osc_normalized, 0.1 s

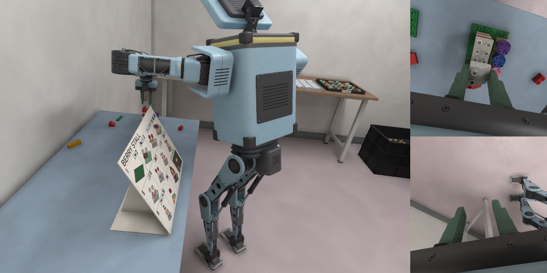R 426 -313 184, 1 0 -100, -99 -11 -1, 44. L 473 298 134, 0 0 -100, -61 -79 0, 31. Base. Camera -782 910 681, 67 -57 -47, -61 -79 9

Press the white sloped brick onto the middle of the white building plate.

[0.000, 0.000, 0.000, 0.000, 0.000, 0.000, 0.21, 0.000, 0.000, 0.000, 0.000, 0.000, 0.000, 1.00, 0.000, 0.000, 0.000]
